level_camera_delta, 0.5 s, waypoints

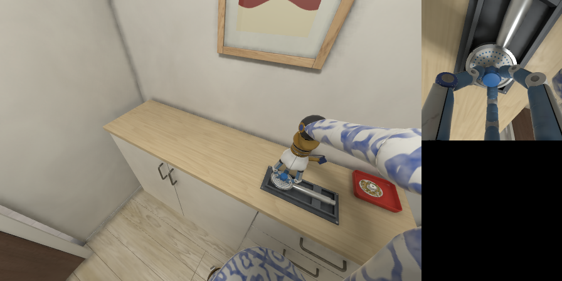R 300 535 348, 0 100 0, -61 0 -79, 26, tips 0 -21 148, 18 10 147, -18 12 148. Base. Camera 596, 0 69 72, 100 0 0

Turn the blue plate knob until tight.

R500501500500600500484t500508494i493497495m509493493 B500500500
